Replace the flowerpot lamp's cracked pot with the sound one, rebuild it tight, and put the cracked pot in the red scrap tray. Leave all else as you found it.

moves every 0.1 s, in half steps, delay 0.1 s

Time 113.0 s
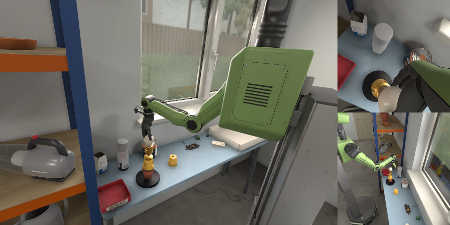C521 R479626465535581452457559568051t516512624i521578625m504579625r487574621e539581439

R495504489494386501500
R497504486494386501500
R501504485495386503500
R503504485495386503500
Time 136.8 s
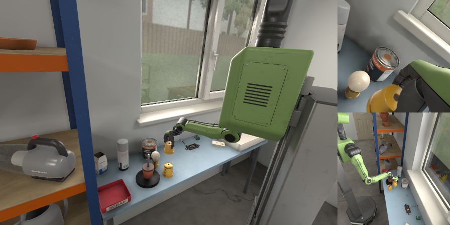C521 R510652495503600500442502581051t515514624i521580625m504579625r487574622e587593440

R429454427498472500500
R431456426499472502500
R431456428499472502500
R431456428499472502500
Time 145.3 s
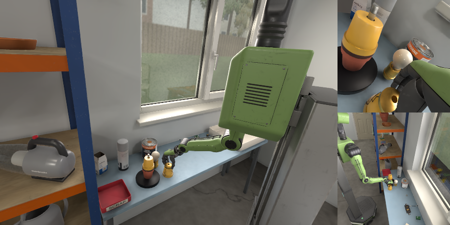C521 R512680478500600500427500568051t515514625i521580626m504579626r487575622e585596428

R500484500t500511499i500492500m501494499r500498500
R502470500
R502464500500502500500
R500468500t500512499i499493499m500495499
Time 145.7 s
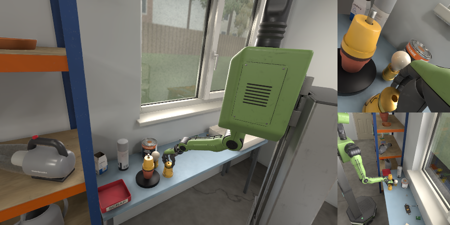C521 R512677478500600500427500568049t515515624i521579626m504579625r487573622e587596428

R500480500
hold
hold
hold
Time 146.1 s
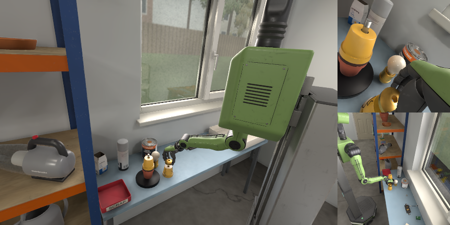C521 R513673478500600500427500569049t515515625i521579625m504579625r487573622e590596428

hold
R496480499
R491458496
R473438490500498500500
R454428480500494500500
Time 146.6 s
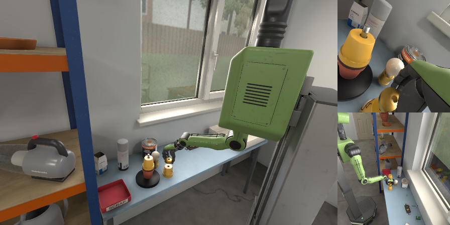C521 R512669478500600500427500569049t515515625i521579625m504579625r487573622e591596428

R431430469500488500500
R417440465500484500500
R411446462500480500500
R412448462500480500500
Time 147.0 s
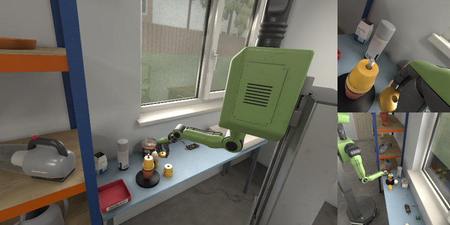C521 R499655472500600500422500563049t515515625i521579625m504579625r487573622e583597425

R424454465500482500500
R440468471500484500500
R460494481500488502500
R477516489
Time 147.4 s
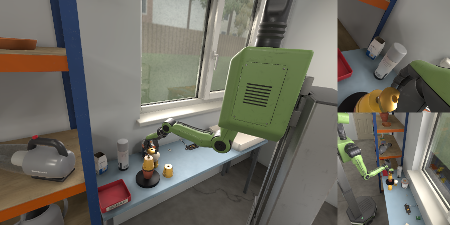C521 R483645466500600500414500552049t515515625i521579625m504579625r487573622e570597422

R490518494
hold
R500500500500500500500
hold
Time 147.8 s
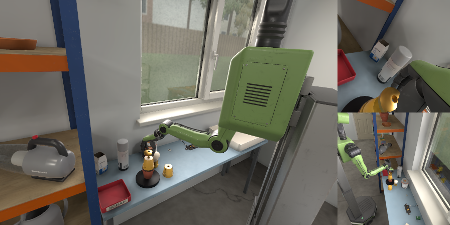C521 R480648464499600500413499549049t515515625i521579625m504579625r487573622e567596421

R500500500
R502502500
R502504500
R502506500
R500506500
R500510500
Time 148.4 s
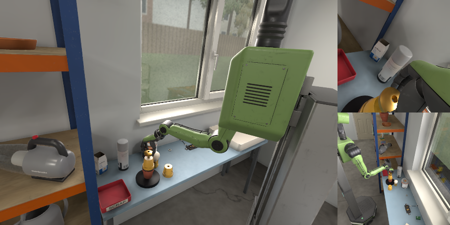C521 R480648464499600500413499550049t515515625i521579625m504579625r487573622e567596421

R500512500
R500512498
R500510498500498500500
hold
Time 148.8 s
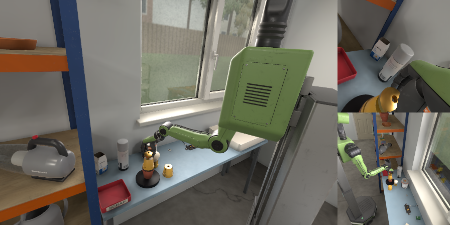C521 R480651464499600500413500549049t515515625i521579625m504579625r487573622e567596421

hold
R500500500500500500500
hold
Rt500511498i500494499
R500506500t500509499i500495500m500496500
R500516500t500508499i500496499m500497499
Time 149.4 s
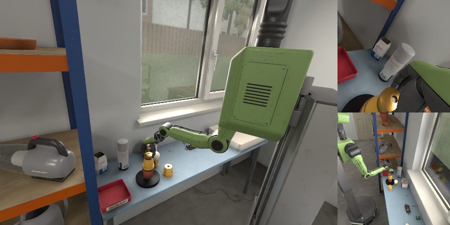C521 R480652464500600500413500549049t515515625i521579625m504579625r487573622e567596421

R500518500t500507499
R500516500t500506499i500496499
R500510500i500497500
R500504500t500506500
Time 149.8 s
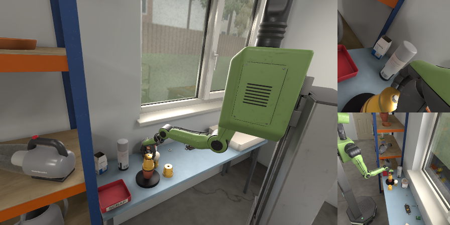C521 R480655464500600500413500549049t515514624i521579625m504579625r487573622e567596421

Rm501498500
Rt500505500
Rt500504500i500498500m500498500
Rt500501500i500499500m500499500
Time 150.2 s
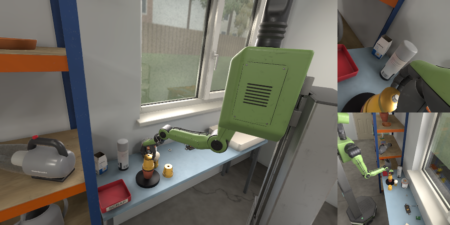C521 R480655464500600500413500549050t515514624i521579625m504579625r487573622e567596421

Rt500499500i500501500m499500500r500501500
R500500500t500498500i500502500m500502500r500503500
Rt500497500i500504500m500504500r500504500
Rt500496500i500505500m500505500r500505500
Rt500490500i500511500m500511500r500517500
hold
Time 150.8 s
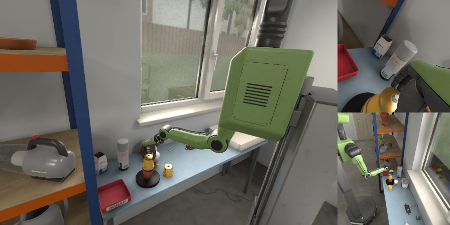C521 R480655464500600500413500549059t515510625i522584625m504583626r487578622e567596421

hold
hold
Ri499500500
hold
R500496500
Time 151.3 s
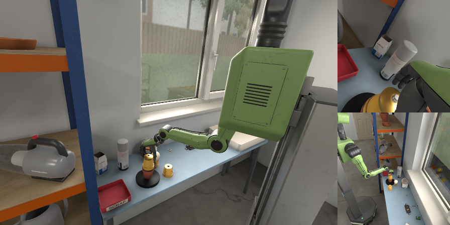C521 R480655464500600500413500549075t515502624i521592625m504592626r487592622e567596421

R500478500
R500460500
R501446506500502500500
R505448513500504498500
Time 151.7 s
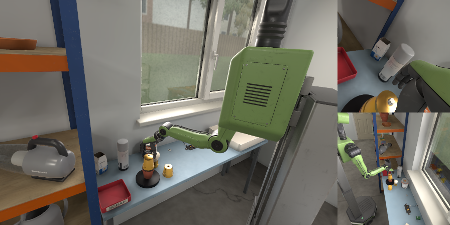C521 R480650464500600500413500549075t515502624i521592625m504592626r487592622e567596421

R509478531500508498500
R514516550501514498500
R521542569502518500500
R526552580500522500500
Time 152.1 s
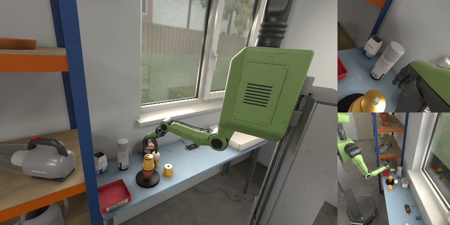C521 R482648472501600501417501556075t515502624i521592625m504592626r487592622e568596425

R529554586500524500500
R528552582500524502500
R521540563500518502500
R515526544500512502500
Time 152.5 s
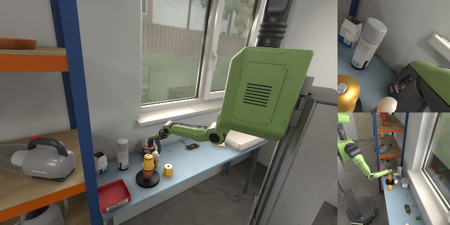C521 R488659489500600500427500569075t515502624i521592625m504592626r487592622e568593435

R508510523500506502500
R504504507500502500500
hold
hold
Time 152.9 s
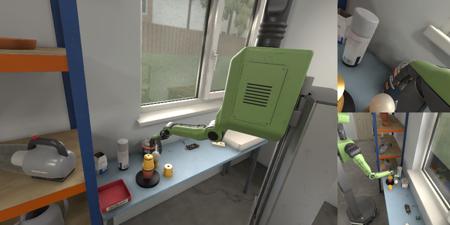C521 R489661493500600500430500572075t515502624i521592625m504592626r487592622e567592439

R500510502t500504500i500496500m500496500r500496500
R500524502t500505500i500495500m500495500r500495500
R500538500500498500500r500496500
R500546498t500504500m500499500
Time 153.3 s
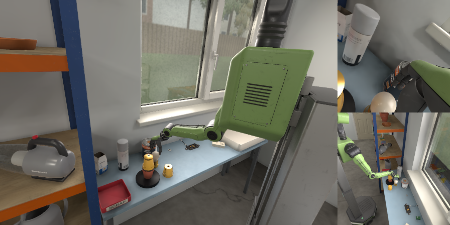C521 R489665493500600500430500571067t515505624i521588625m504588626r487588622e566592439

R500540498500498500500t500501500m500499500
R500528500500498500500
R500514500
hold
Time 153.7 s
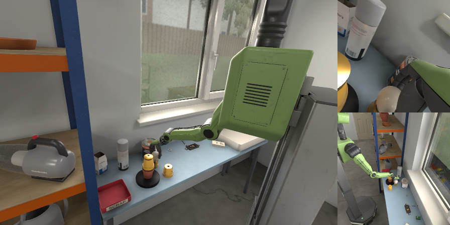C521 R489672493500600500429500570064t515507624i521587625m504587626r487588622e561590440

R500500500
hold
Rt500504500i500496500m500496500r500496500
Ri500495500m500495500r500495500
Rt500504500m500495500r500495500
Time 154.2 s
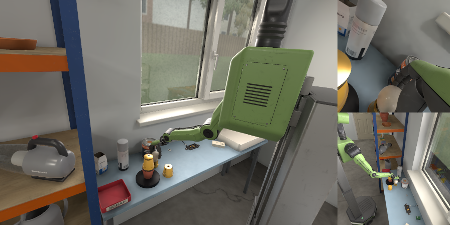C521 R489673493500600500429500570061t515509624i521585625m504585626r487586622e561590440

Rt500504500i500495500m500495500r500495500
Rt500504500i500495500m500495500r500495500
Rt500499500i500495500m500495500r500495500
Rt500503500i500499500m500499500r500495500
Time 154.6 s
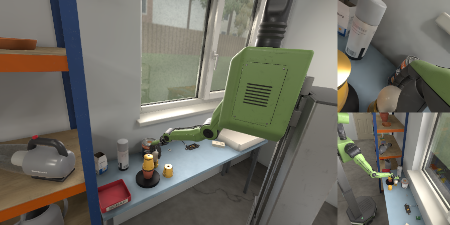C521 R489672493500600500429500570053t515511625i521580625m504579626r487579622e561590440

Rt501510499i500497499m500499499
Rt501518498i500494499m500498499
Ri500492499m500496499
R500496500t501516498i500489499m500493499r500498500
R500484498r500497500
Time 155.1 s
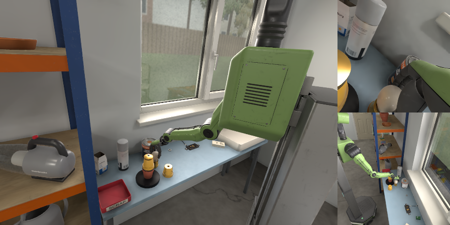C521 R489673493500600500429500570051t515514624i521580625m504580625r487576622e561590440

R500472498
R500466500500502500500t501516498
R502468500
R500478500
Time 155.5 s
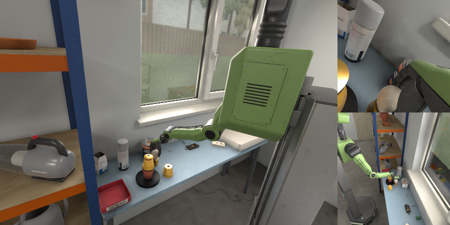C521 R489668493500600500429500571051t515513624i521579625m503579625r487573622e564591439

hold
hold
hold
hold
R498480499
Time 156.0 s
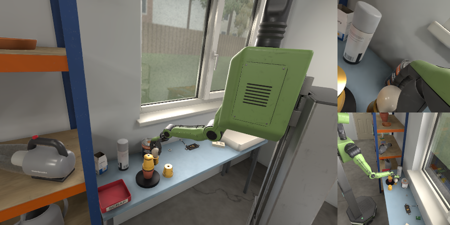C521 R489665493500600500430500571051t515513624i521579625m503579625r487573622e565592439

R498460499500502500500
R500438500500504500500
R500424500500506500500
R499414496
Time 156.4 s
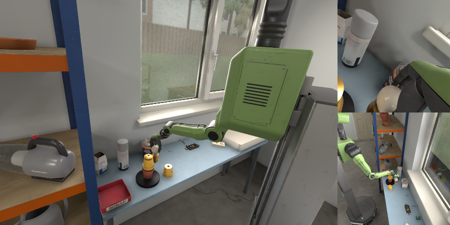C521 R489658493500600500431500572051t515513624i521579625m503579625r487573622e568592439

R498414490500502500500
R493412479500498500500
R488416466500494498500
R481424447500486498500
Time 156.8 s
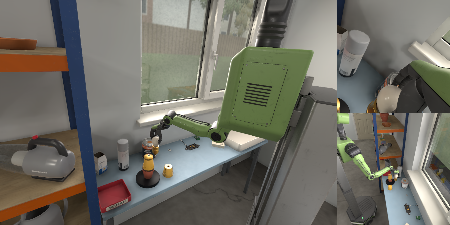C521 R489640491500600501432500573051t515513624i521579625m503579625r487573622e571593439

R477432431500478498500
R474444420500474498500
R473454416500472500500
R476466426500474502500
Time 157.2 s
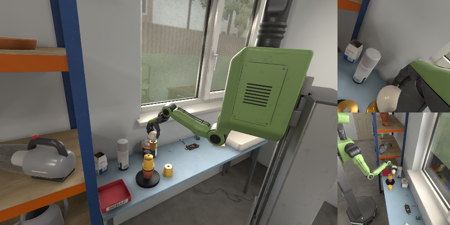C521 R484625478501600501422501563051t515513624i521579625m503579625r487573622e568594433

R481478439500478502500
R486500460498486500500
R493518479498494500500
R496518493t500517498m501494499
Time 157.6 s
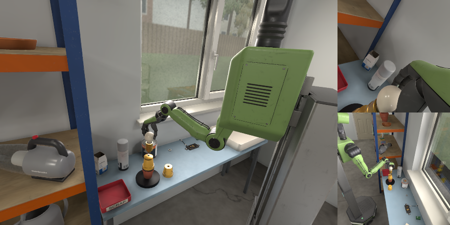C521 R480621465500600501413500550051t515513624i521579625m503579625r487573622e565595424

hold
R500500498
hold
hold
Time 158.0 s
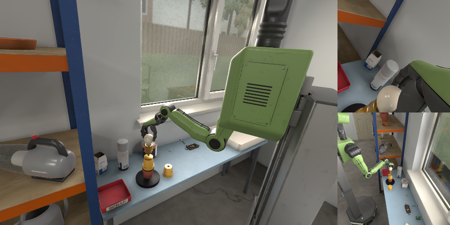C521 R480623465500600500413500550050t515513624i521579625m504579626r487573622e565596423

hold
hold
R500498498
hold
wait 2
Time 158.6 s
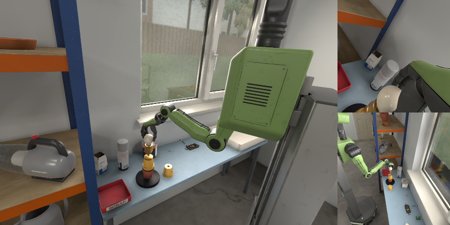C521 R480623464500600500413500549050t515513624i521579625m504579626r487573622e565596423

R500502500502496500500
R500504500504494499500
R500504500
R500504500
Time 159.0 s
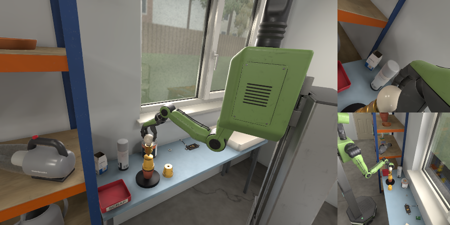C521 R480623464500600502412499548050t515513624i521579625m504579626r487573622e565596423

R502506500
R502506500
R500504500
R500502500
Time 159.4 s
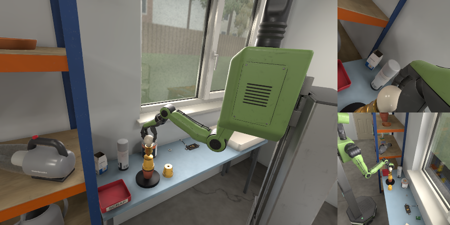C521 R480625464500600502412499547050t514514624i521580625m504579626r487573622e565596423

R500504500
Rt502516498i499489499
hold
hold
R500500500
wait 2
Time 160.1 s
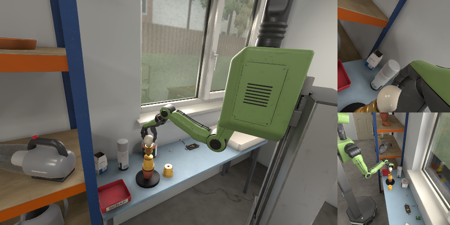C521 R480625464500600502412499547050t515514624i521580625m504579626r487573622e565596423

hold
R500500500
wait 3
R500502500502498500500t502512499i499493499m501495499
R500504498501496498500t500503500i500498500m500499500
R500504498504488493500t500499500i500501500m500501500r500501500
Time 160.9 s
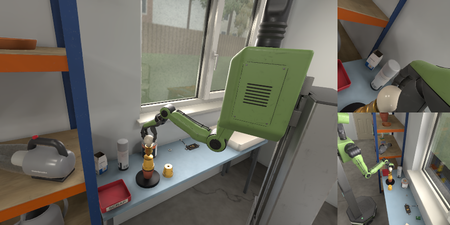C521 R480625464500600503412499547051t515513624i521580625m504579626r487573622e565596423

R497502497511476485500t500498500i500502500m500502500r500503500
R497504495517456477500t500497500i500503500m500504500r500504500
R494502493523438470500t500495500i500504500m500505500r500506500
R496500491528422464500i500504500m500505500r500511500
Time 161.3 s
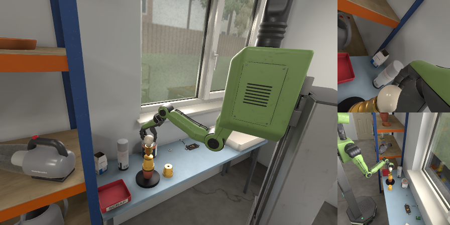C521 R480625464509599511405505530056t515511625i521582625m504582626r487575622e562595423

R498500490530412462500t500498500i500502500m500503500
R502504491528406464500
R502504491526402465500
R504502493525400467500m500499500
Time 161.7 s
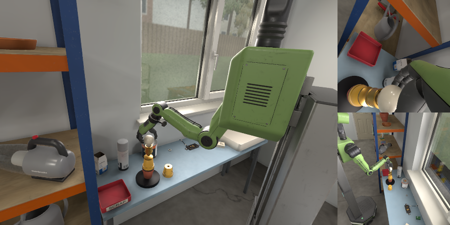C521 R480625464518590541408531474063t515508625i521586625m504586626r487585622e554593422

R507502494522398470500
R507502496520398472500
R508500500518396473500
R509500502515396476500
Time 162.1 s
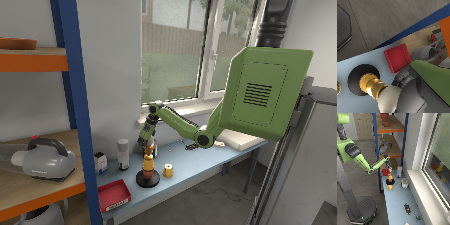C521 R480626463498579562457555429062t515508625i521586625m504585626r487586622e550591421

R509500504513396476500
R508500508509396477500
R507500511505398478500
R504498509502416483500
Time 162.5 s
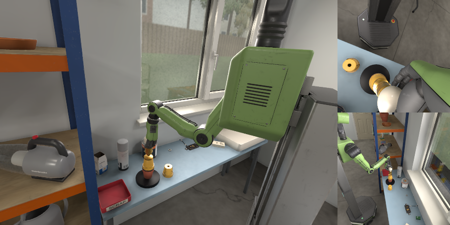C521 R481625464465576554526564427062t515508625i521586625m504585626r487586622e549590423

R504500507501438487500
R501500506501466494500
hold
hold
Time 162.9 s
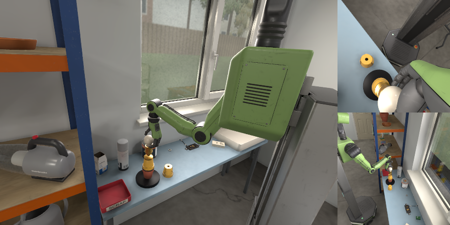C521 R481626464451580535562560449062t515508625i521586625m504585626r487586622e548589426

hold
R500500498500502500500t500504500i500495500m500495500r500495500
R500498498500506500500
R499498496498516499500t500504500m500494500r500495500
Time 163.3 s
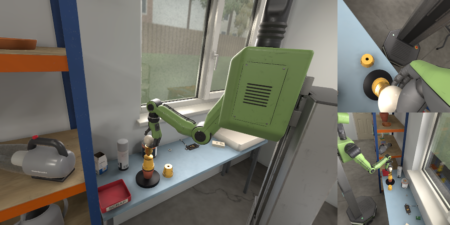C521 R481625464451580535561560449059t515509625i521583626m504583626r487584622e548589426

R499500496498530499500t500504500i500495500m500494500r500495500
R495500495498552499500t500504500i500495500m500499500r500495500
R492502494496572499500t500500499i500499500m500499499r500494500
R488502495495590497500t501505500i500499500m500498499
